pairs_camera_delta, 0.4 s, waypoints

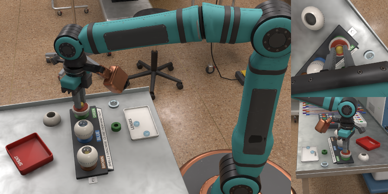R -214 16 1131, -1 78 63, 36 -59 73, 19. Camera 1655, 1 -78 -63

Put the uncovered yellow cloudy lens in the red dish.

position x=-19 y=-2 z=-38 rotation rx=+0.0 ry=-2.4 rz=-2.0 grip=-3
